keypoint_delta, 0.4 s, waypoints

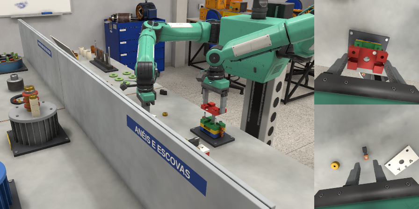R -47 564 1149, 0 100 0, -33 0 94, 32. L 231 484 1081, 3 100 -1, -52 3 85, 89. Base. Camera 622, 0 40 91, 100 -1 0

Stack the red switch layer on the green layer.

R500509500500500500500500500 L499517504511500490501497507 B500500500
